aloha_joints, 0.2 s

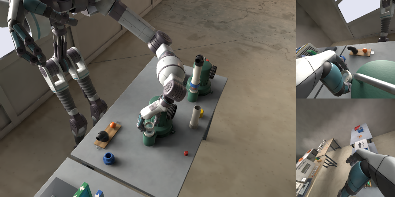R joints 21 122 25 125 -99 70 -25, 619 -372 784, 79 34 -51, 22 -94 -28, 119, tips 21 -14 152, 30 130 154, 6 130 155. L joints 72 23 -62 80 90 -82 -74, 671 -27 143, 1 -1 -100, 49 87 0, 41, tips 23 -27 153, 34 -87 155, 9 -90 155. Torso joints 514. Base. Camera 1171 -657 1125, -45 55 -70, 77 64 1
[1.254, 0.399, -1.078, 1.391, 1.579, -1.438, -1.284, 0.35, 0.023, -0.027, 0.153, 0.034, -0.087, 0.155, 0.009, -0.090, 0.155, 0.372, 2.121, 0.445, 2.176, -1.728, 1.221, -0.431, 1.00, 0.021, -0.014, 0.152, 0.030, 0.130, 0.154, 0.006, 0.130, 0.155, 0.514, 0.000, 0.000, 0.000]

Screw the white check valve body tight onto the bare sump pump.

[1.363, 0.290, -1.192, 1.209, 1.666, -1.687, -1.731, 0.22, 0.023, -0.055, 0.145, 0.032, -0.074, 0.151, 0.008, -0.074, 0.150, 0.372, 2.118, 0.444, 2.175, -1.728, 1.220, -0.433, 1.00, 0.021, -0.014, 0.152, 0.030, 0.130, 0.154, 0.006, 0.130, 0.155, 0.514, 0.000, 0.000, 0.000]
